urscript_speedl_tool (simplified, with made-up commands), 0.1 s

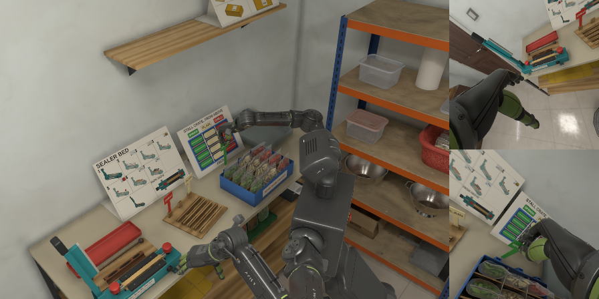R -41 1118 1541, -9 99 9, -74 -12 67, 0, tips 15 42 124, 24 53 126, 5 53 125, -9 38 59, -21 40 53. L -100 1016 749, 0 100 0, 93 0 -37, 96, tips 15 12 123, 21 -106 124, 4 -106 125, -13 -107 122, -28 -104 102. Base. Camera 1361, -2 60 80, 100 4 0

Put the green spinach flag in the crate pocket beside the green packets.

right: speedl(in_tool([0.016, -0.021, 0.057, 0.00, 0.00, 0.00]), a=5)
right: rq_move(255)
right: set_thumb([0.000, 0.000, 0.000])
right: set_index([0.000, 0.000, 0.000])
right: set_middle([0.000, 0.000, 0.000])
right: set_ring([0.000, 0.000, 0.000])
right: set_little([0.000, 0.000, 0.000])
left: speedl(in_tool([0.000, 0.000, 0.000, 0.00, 0.00, 0.00]), a=5)
left: rq_move(0)
left: set_thumb([0.000, 0.000, 0.000])
left: set_index([0.000, 0.000, 0.000])
left: set_middle([0.000, 0.000, 0.000])
left: set_ring([0.000, 0.000, 0.000])
left: set_little([0.000, 0.000, 0.000])
set_base([0.000, 0.000, 0.00])
